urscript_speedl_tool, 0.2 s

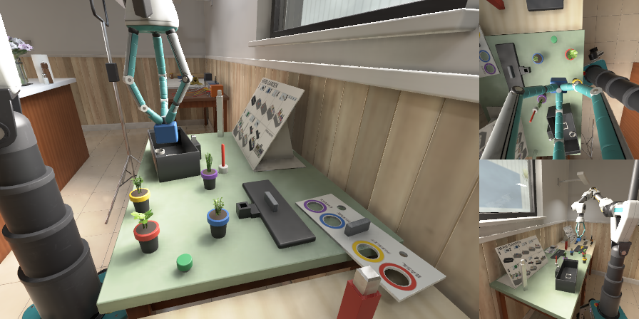R -143 112 441, 0 100 0, -94 0 33, 6, tips 0 -10 199, 8 5 200, -8 5 199. Base. Camera 362, 0 41 91, 100 -1 0

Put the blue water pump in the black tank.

speedl(in_tool([0.032, -0.047, -0.007, 0.00, -0.01, 0.22]), a=5)
rq_move(224)
set_thumb([0.000, 0.000, 0.000])
set_index([0.000, 0.000, 0.000])
set_middle([0.000, 0.000, 0.000])
set_base([0.000, 0.000, 0.00])
